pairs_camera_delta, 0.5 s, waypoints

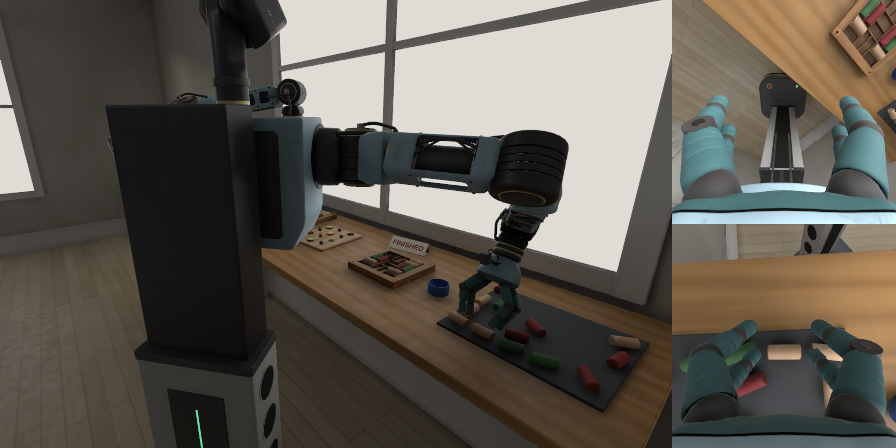R 318 199 768, -40 92 -3, -59 -23 78, 55, tips 19 -35 131, 19 36 131, -19 36 131, -19 -36 131. L -117 -138 1000, 0 96 29, 98 6 -20, 112, tips 19 66 131, 19 -66 131, -19 -66 131, -19 66 131. Base. Camera 1283, 0 -96 -29

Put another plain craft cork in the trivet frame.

R: position x=+0 y=+23 z=+8 grip=-13 thumb thumb_x=+0 thumb_y=+6 thumb_z=+0 index index_x=+0 index_y=-6 index_z=+0 middle middle_x=+0 middle_y=-6 middle_z=+0 ring ring_x=+0 ring_y=+6 ring_z=+0 | L: position x=+0 y=+0 z=+0 rotation rx=+0.0 ry=+0.0 rz=-0.1 | base forward=+0 left=+0 turn_left=+0.0
